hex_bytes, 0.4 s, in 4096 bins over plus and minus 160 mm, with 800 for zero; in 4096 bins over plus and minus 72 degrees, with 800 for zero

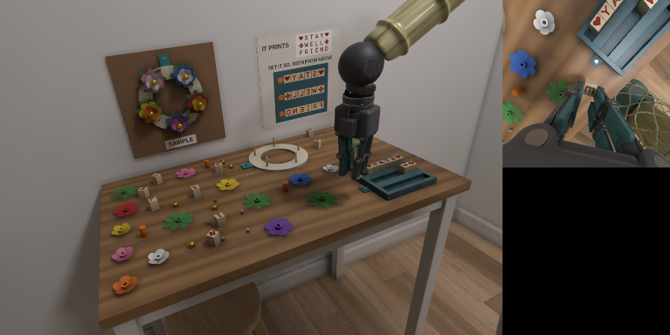R 206 361 652, -1 100 0, 72 0 -69, 19. Base. Camera 1235, -4 46 89, 100 9 0

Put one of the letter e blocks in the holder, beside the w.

CA193E80F8057FD972E66800800800
